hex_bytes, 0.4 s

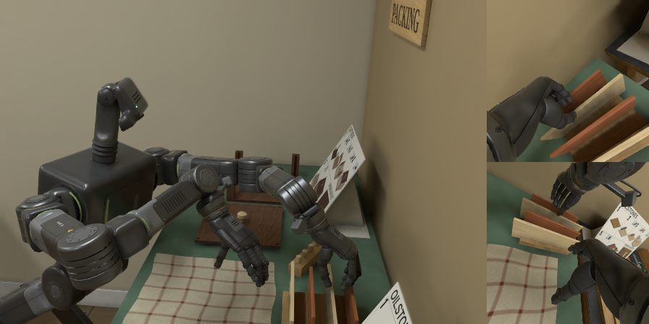R 13 627 1086, 0 100 0, 89 0 -46, 96, tips 15 -12 123, 21 106 124, 4 106 125, -13 107 122, -28 104 102. L 232 648 1076, 0 100 1, -97 0 22, 20, tips 15 -29 124, 21 -64 126, 4 -64 125, -12 -65 122, -28 -67 109. Base. Camera 766, 1 32 95, 100 -3 0

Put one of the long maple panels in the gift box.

8008008008008008000008008008008008008008008008008008008008008008007FB84990E80381D81BCB2800800800800800800800800800800800800800800800800800800
